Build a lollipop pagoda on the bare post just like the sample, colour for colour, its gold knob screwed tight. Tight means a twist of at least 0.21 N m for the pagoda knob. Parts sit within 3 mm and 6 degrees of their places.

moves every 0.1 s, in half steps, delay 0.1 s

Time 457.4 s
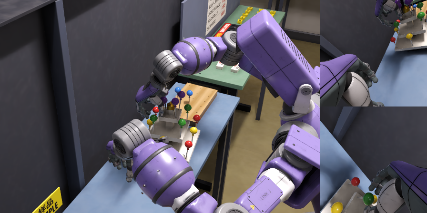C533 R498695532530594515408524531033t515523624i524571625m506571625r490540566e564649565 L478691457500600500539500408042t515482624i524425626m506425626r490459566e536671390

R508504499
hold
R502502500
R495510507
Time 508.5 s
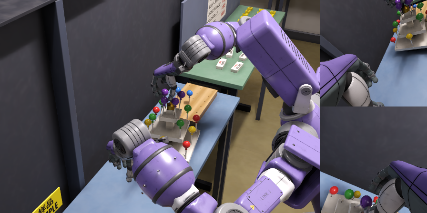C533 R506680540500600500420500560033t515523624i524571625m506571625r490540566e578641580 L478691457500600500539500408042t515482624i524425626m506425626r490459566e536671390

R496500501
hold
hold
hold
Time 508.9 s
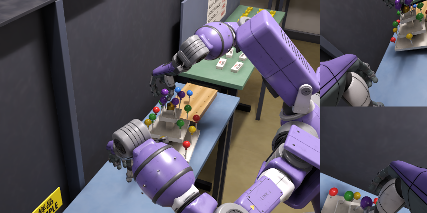C533 R505680540500600500420500560033t515523624i524571625m506571625r490540566e577641580 L478691457500600500539500408042t515482624i524425626m506425626r490459566e536671390

R498500500
R496500501
R494500501
hold
hold
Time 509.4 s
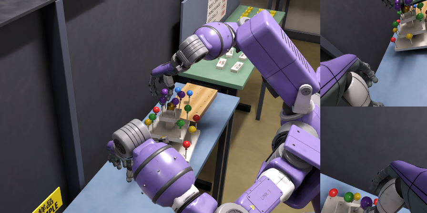C533 R504680540500600500420500560033t515523624i524571625m506571625r490540566e577641579 L478691457500600500539500408042t515482624i524425626m506425626r490459566e536671390

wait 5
R502498500
R506494497
R506482497
R504472499
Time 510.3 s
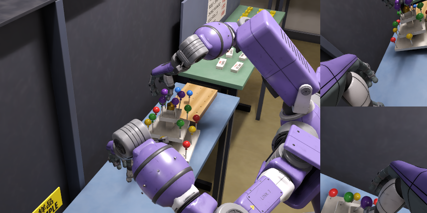C533 R505680540500600500420500560033t515523624i524571625m506571625r490540566e577641579 L478691457500600500539500408042t515482624i524425626m506425626r490459566e536671390

R511470506
R524476512
R547490524e538490532
R567500533e553494548
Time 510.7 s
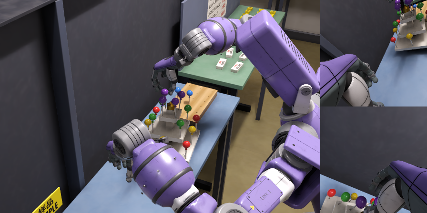C533 R508674542500600500420500560033t515523624i524571625m506571625r490540566e582638582 L478691457500600500539500408042t515482624i524425626m506425626r490459566e536671390

R578502540
R578500539500500500500
R562506532
R542514521
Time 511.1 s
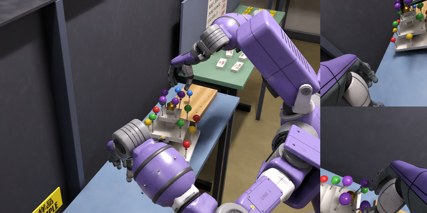C533 R524675550499600500420499560033t515523624i524571625m506571625r490540566e593639593 L478691458500600500539500408042t515482624i524425626m506425626r490459566e536671390

R522512510
hold
hold
hold
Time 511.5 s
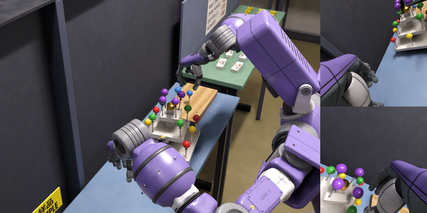C533 R528676552500600500420499560033t515523624i524571625m506571625r490540566e596640595 L478691457500600500539500408042t515482624i524425626m506425626r490459566e536671390

R500514500
R500526500
R500530500
R500526498
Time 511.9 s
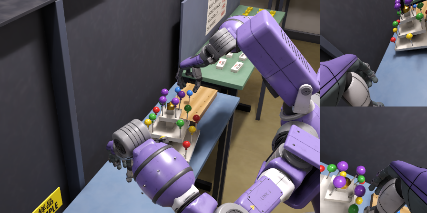C533 R528680551500600500420500560033t515523624i524571625m506571625r490540566e595642595 L478691457500600500539500408042t515482624i524425626m506425626r490459566e536671390

R499516494
R498506490
R499500492e499492494
R499500494
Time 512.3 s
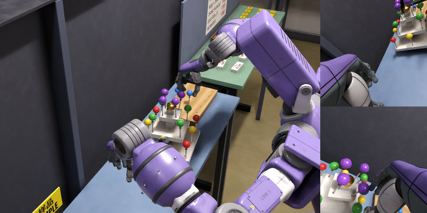C533 R528683550500600500420500560033t515523624i524571625m506571625r490540566e594642595 L478691457500600500539500408042t515482624i524425626m506425626r490459566e536671390

hold
hold
hold
R500500498
hold
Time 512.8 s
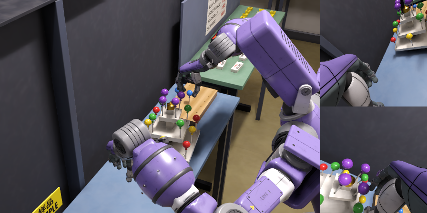C533 R528682550500600500420500560033t515523624i524571625m506571625r490540566e594642594 L478691457500600500539500408042t515482624i524425626m506425626r490459566e536671390

R499500496
hold
R500500498
hold
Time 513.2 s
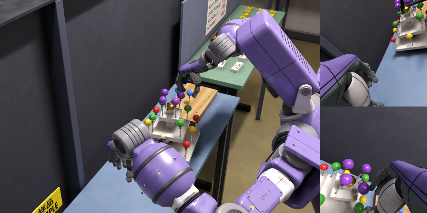C533 R528682549500600500420500560033t515523624i524571625m506571625r490540566e594642594 L478691457500600500539500408042t515482624i524425626m506425626r490459566e536671390

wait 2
R500500498
hold
R500500500
R501498504
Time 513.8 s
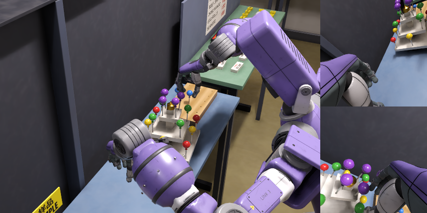C533 R528682549500600500420500560033t515523624i524571625m506571625r490540566e593642594 L478691457500600500539500408042t515482624i524425626m506425626r490459566e536671390

R501494508
R501474506
R498456502500498500500
R490456502498490500500
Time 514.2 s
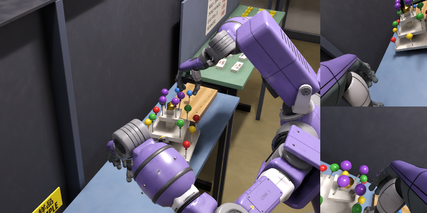C533 R528678550500600500420500560033t515523624i524571625m506571625r490540566e595640594 L478691457500600500539500408042t515482624i524425626m506425626r490459566e536671390

R480470503496482499500
R470488505492474499500
R463500506492468499500e489540518
R463506508492464499500
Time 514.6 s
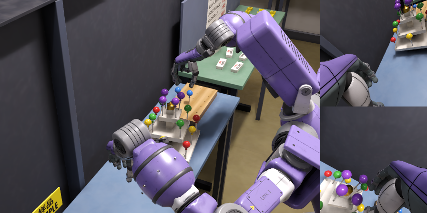C533 R522674550501600496411503545033t515523624i524571625m506571625r490540566e594644596 L478690457500600500539500408042t515482624i524425626m506425626r490459566e536671390

R463506508489464498500
R465502506489464498500
R464500504490464500500
R462498504492464499500
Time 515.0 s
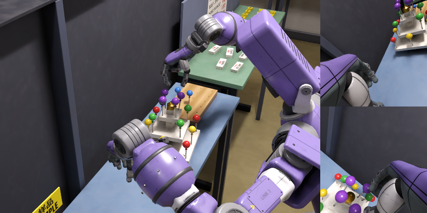C533 R515674551504599490402506520033t515523624i524571625m506571625r490540566e591651598 L478691457500600500539500408042t515482624i524425626m506425626r490459566e536671390

R463500506492464499500
R466508506492468499500
R474516504492474499500
R484514503496484499500
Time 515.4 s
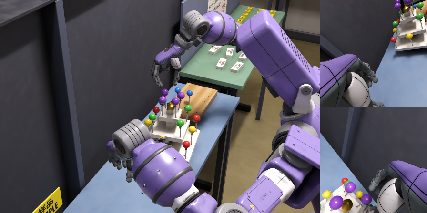C533 R508676553508599485400508497033t515523624i524571625m506571625r490540566e587656597 L478691457500600500539500408042t515482624i524425626m506425626r490459566e536671390

hold
hold
hold
R502510498
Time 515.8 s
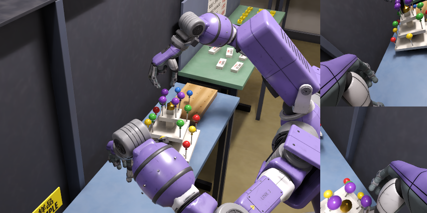C533 R507677552509598485401508494033t515523624i524571625m506571625r490540566e587656597 L478691457500600500539500408042t515482624i524425626m506425626r490459566e536671390

R503522495
R503528495
R505524495
R506512497
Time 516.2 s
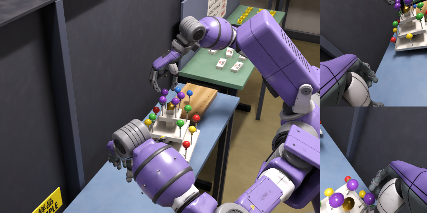C533 R508681552509598485401508494033t515523624i524571625m506571625r490540566e587659598 L478691457500600500539500408042t515482624i524425626m506425626r490459566e536671390

R508504499
R506500501
R504500499
hold
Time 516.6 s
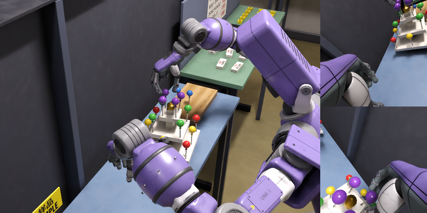C533 R509682551509598485400508494033t515523624i524571625m506571625r490540566e588659599 L478691457500600500539500408042t515482624i524425626m506425626r490459566e536671390

hold
hold
R502500500
R504500499
R506500499
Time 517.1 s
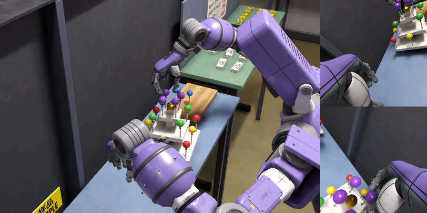C533 R510682551509598485401508494033t515523624i524571625m506571625r490540566e588659599 L478691457500600500539500408042t515482624i524425626m506425626r490459566e536671390

hold
hold
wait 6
R498498500
R494494501
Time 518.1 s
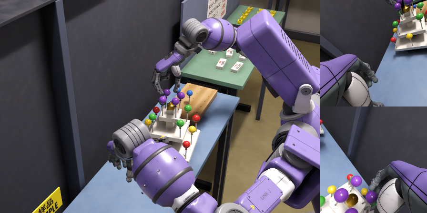C533 R510682551509598485401508494033t515523624i524571625m506571625r490540566e589659599 L478691457500600500539500408042t515482624i524425626m506425626r490459566e536671390

R492476503e494482491
R493460507500498500500e498474490
R492464512500496502500
R489480516503492504500
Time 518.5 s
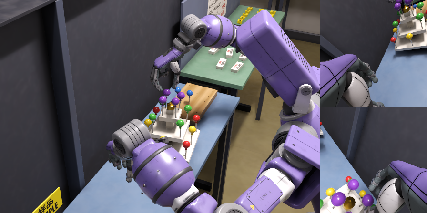C533 R509676552509598485401508493033t515523624i524571625m506571625r490540566e588655597 L478690457500600500539500408042t515482624i524425626m506425626r490459566e536671390

R485500519505490503500
R481514521507486505500
R478520526507482507500
R477522530507480507500
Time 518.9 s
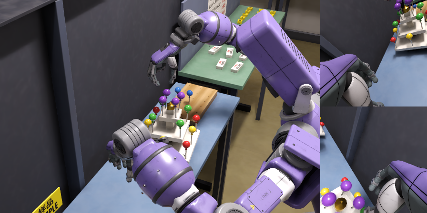C533 R505677556507599489401505485033t515523624i524571625m506571625r490540566e587658597 L478691457500600500539500408042t515482624i524425626m506425626r490459566e536671390

R478536528510476509500
R483552521512472508500
R492562512510474509500
R497560507508478509500
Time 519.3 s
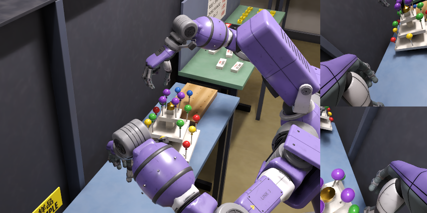C533 R501685562503600497405502467033t515523624i524571625m506571625r490540566e586664599 L478691457500600500539500408042t515482624i524425626m506425626r490459566e536671390

R498536502505488505500
hold
hold
R500500500
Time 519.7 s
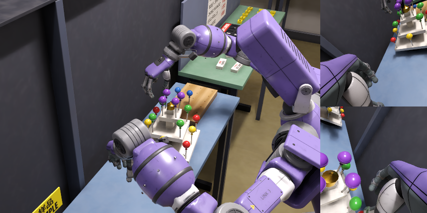C533 R501692562500600500408500460033t515523624i524571625m506571625r490540566e587667600 L478691457500600500539500408042t515482624i524425626m506425626r490459566e536671390

R500502500
R500514500
R502526500
R502532500e505508505
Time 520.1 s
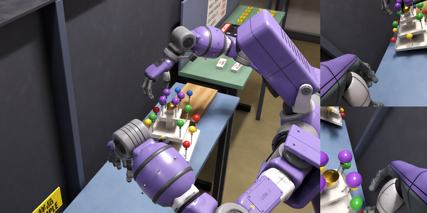C533 R501694562500600500408500461033t515523624i524571625m506571625r490540566e587669600 L478691457500600500539500408042t515482624i524425626m506425626r490459566e536671390

R502528498
R499516496
R499506494
R499500492
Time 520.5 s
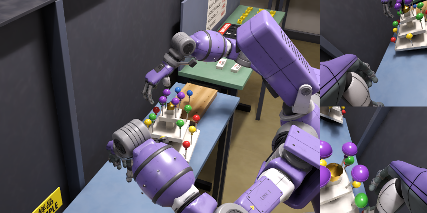C533 R501698562500600500408500461033t515523624i524571625m506571625r490540566e588670601 L478690457500600500539500408042t515482624i524425626m506425626r490459566e536671390

hold
R500500498
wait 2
R500500498
R499500494
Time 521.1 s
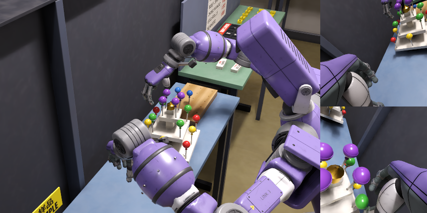C533 R501698561500600500408500461033t515523624i524571625m506571625r490540566e588670601 L478691457500600500539500408042t515482624i524425626m506425626r490459566e536671390

R497500494
R497500496
R500500498
hold
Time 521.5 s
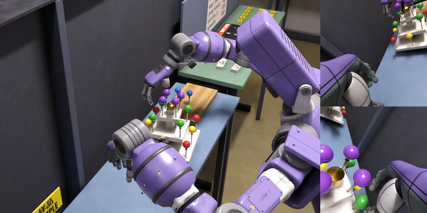C533 R500698560500600500408500461033t515523624i524571625m506571625r490540566e587670600 L478691457500600500539500408042t515482624i524425626m506425626r490459566e536671390

hold
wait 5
R500498502
R501494506
R501472506
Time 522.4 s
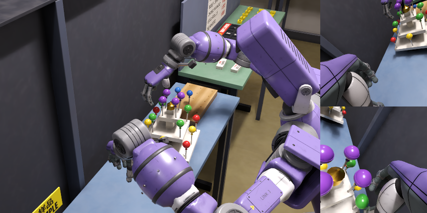C533 R500698560500600500408500461033t515523624i524571625m506571625r490540566e587669600 L478691457500600500539500408042t515482624i524425626m506425626r490459566e536671390

R503454504
R520456509
R542472521498500502500
R574488528495500507500
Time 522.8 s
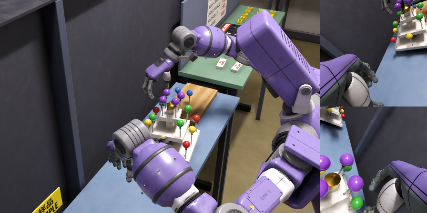C533 R503690562500600500408500460033t515523624i524571625m506571625r490540566e590667602 L478691457500600500539500408042t515482624i524425626m506425626r490459566e536671390

R597500524493500509500e602514552
R612510511494500511500
R611520497494500511500
R600540489493500509500
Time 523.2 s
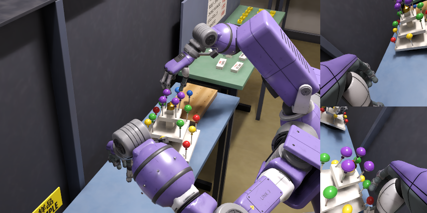C533 R523691565492600496408491461033t515523624i524571625m506571625r490540566e613671611 L478691458500600500539500408042t515482624i524425626m506425626r490459566e536671390

R583560488493500507500
R555574491495500507500
R529578493497498505500
R510550496496498503500
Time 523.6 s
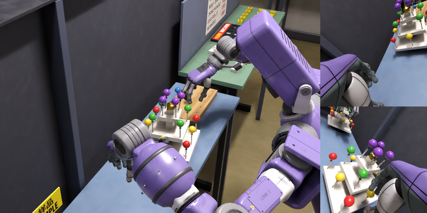C533 R537703563485599493409484462033t515523624i524571625m506571625r490540566e629678614 L478690457500600500539500408042t515482624i524425626m506425626r490459566e536671390

R502520500498500500500
hold
hold
R496514499e502498502
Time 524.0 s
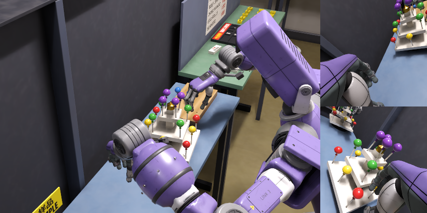C533 R538707563485598492409483462033t515523624i524571625m506571625r490540566e630679614 L478691457500600500539500408042t515482624i524425626m506425626r490459566e536671390

R494528499
R495532497
R497528496
R501518496
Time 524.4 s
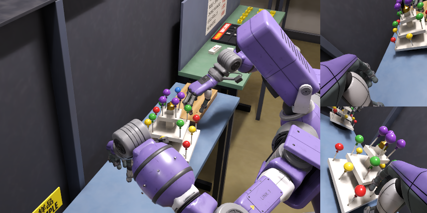C533 R537713563485599492409483461033t515523624i524571625m506571625r490540566e630680614 L478691457500600500539500408042t515482624i524425626m506425626r490459566e536671390

R504506497
R506500499
R504500499
hold
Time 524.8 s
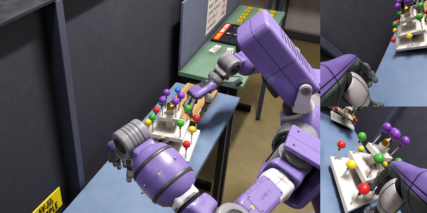C533 R538714562485598492409483462033t515523624i524571625m506571625r490540566e631680614 L478691457500600500539500408042t515482624i524425626m506425626r490459566e536671390

hold
hold
R504500499
R506500497
R506500497
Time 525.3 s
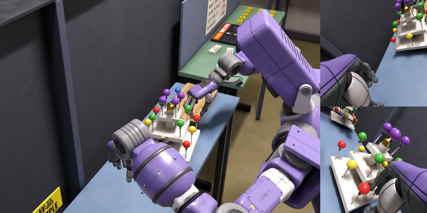C533 R538714562485599492409483462033t515523624i524571625m506571625r490540566e631680614 L478691457500600500539500408042t515482624i524425626m506425626r490459566e536671390

R504500499
hold
R502500500
hold
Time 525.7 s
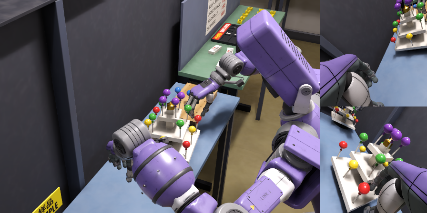C533 R539714561485598492409483461033t515523624i524571625m506571625r490540566e632680614 L478691457500600500539500408042t515482624i524425626m506425626r490459566e536671390

R500500500
hold
R496498503
R496494503
R501474504
R507454503
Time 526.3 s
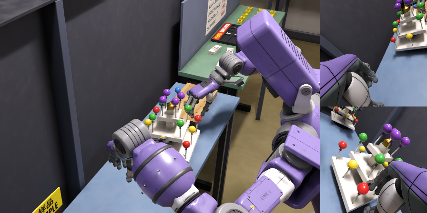C533 R539713562485599492409483462033t515523624i524571625m506571625r490540566e631680614 L478691457500600500539500408042t515482624i524425626m506425626r490459566e536671390

R513452494505494503500
R517466481511486506500
R521480468516478509500
R524488461518474511500
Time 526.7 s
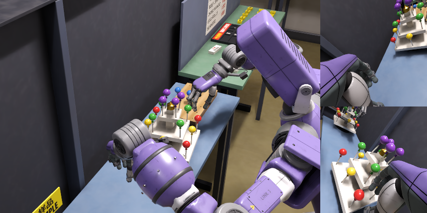C533 R541705560482598496413482455033t515523624i524571625m506571625r490540566e631677614 L478691457500600500539500408042t515482624i524425626m506425626r490459566e536671390

R517492459518472513500
R507496458518472513500
R493500459518472513500e470494501
R485502462518472513500
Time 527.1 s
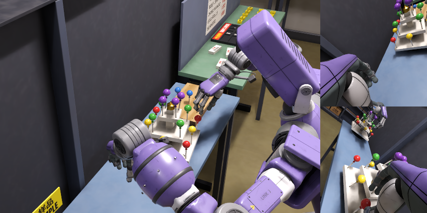C533 R544703552473596505425482436033t515523624i524571625m506571625r490540566e628677614 L478691457500600500539500408042t515482624i524425626m506425626r490459566e536671390

R482502465521472515500
R480504465520472513500
R479508463520472513500
R479512463518472513500
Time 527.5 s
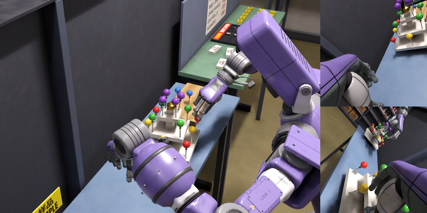C533 R540704544462592512441486420033t515523624i524571625m506571625r490540566e618676613 L478691457500600500539500408042t515482624i524425626m506425626r490459566e536671390

R482518465516474513500
R485524472514480510500
R491518483509488507500
R497506494
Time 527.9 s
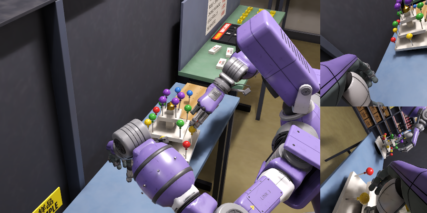C533 R536708538453587515456492410033t515523624i524571625m506571625r490540566e611678611 L478691457500600500539500408042t515482624i524425626m506425626r490459566e536671390

hold
hold
R494508499
R487516498
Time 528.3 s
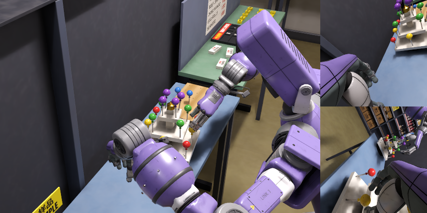C533 R535708538452586515457492410033t515523624i524571625m506571625r490540566e611679611 L478691457500600500539500408042t515482624i524425626m506425626r490459566e536671390

R485520496
R487518494
R491510493
R495504493
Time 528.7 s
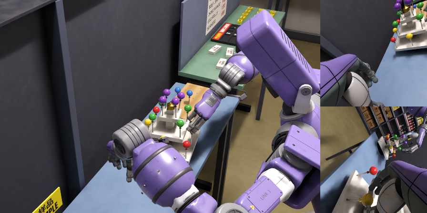C533 R533712537452586515457492410033t515523624i524571625m506571625r490540566e608681610 L478691457500600500539500408042t515482624i524425626m506425626r490459566e536671390

R497500494
R499500496
R500500498
hold
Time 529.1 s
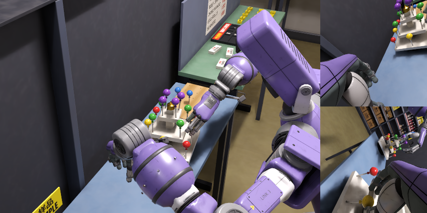C533 R532712536452586515457492410033t515523624i524571625m506571625r490540566e607681610 L478691457500600500539500408042t515482624i524425626m506425626r490459566e536671390

hold
R499500496
R499500494
R499500492
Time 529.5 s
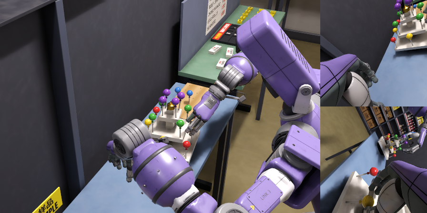C533 R532712535452586515457492410033t515523624i524571625m506571625r490540566e606681610 L478691457500600500539500408042t515482624i524425626m506425626r490459566e536671390

hold
hold
hold
R500500498
hold
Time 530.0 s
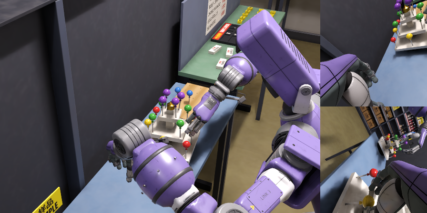C533 R532712534452586515457492410033t515523624i524571625m506571625r490540566e606681610 L478691457500600500539500408042t515482624i524425626m506425626r490459566e536671390

hold
hold
R501498504
R505494505
